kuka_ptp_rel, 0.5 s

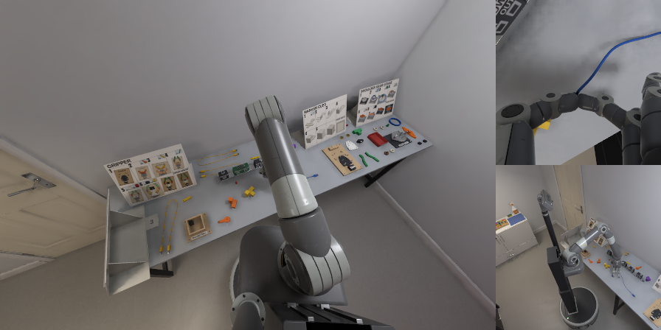R joints -22 64 -21 103 45 27 66, 560 37 84, 0 -1 -100, -34 -94 1, 0, tips 0 -11 159, 30 102 174, 0 8 161, -30 95 176. Torso joints 987. Base. Camera 11 159 1044, 56 2 -83, 4 -100 0

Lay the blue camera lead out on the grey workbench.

PTP_REL {A1 -1.83, A2 8.65, A3 0.11, A4 -9.57, A5 0.37, A6 1.32, A7 3.94}
